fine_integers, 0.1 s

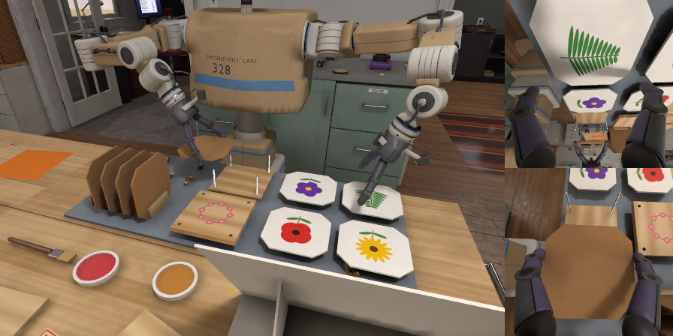R 371 13 110, 0 63 -78, 100 0 0, 126, tips 0 -76 145, 0 77 145. L 375 418 73, 1 -39 -92, 100 1 0, 126, tips 0 86 139, 0 -85 140. Base. Camera 1063 359 482, -82 -27 -50, -31 95 0
37121,1267,10977,-18261,-18266,-6465,12610,0,-7566,14489,0,7696,14467,37504,41837,7307,19913,20061,-4032,12610,0,8571,13927,0,-8494,13995,0,0,0

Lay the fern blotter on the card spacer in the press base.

37133,1015,10975,-18242,-18248,-6486,12150,0,-6983,14700,0,6802,14807,37515,41591,7426,19929,20079,-4006,12610,0,8588,13915,0,-8513,13957,201,1404,19
